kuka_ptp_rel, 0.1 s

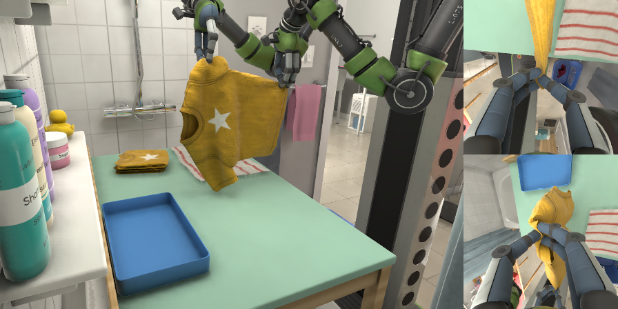R joints 6 25 105 74 -105 119, 584 -109 1183, 12 46 -88, 3 -89 -46, 0, tips 0 -8 145, 12 4 146, -12 4 146. L joints -45 10 125 28 -103 149, 349 -112 1117, 0 0 -100, 1 -100 0, 0, tips 0 4 145, 12 -7 146, -12 -7 146. Torso joints 744. Base. Camera 895 693 1238, -41 -85 -34, -91 42 3

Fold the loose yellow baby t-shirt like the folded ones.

R: PTP_REL {A1 -1.40, A2 -0.37, A3 -0.06, A4 -1.86, A5 0.59, A6 -0.29}
L: PTP_REL {A1 0.89, A2 -1.39, A3 0.36, A4 0.39, A5 0.59, A6 -1.09}
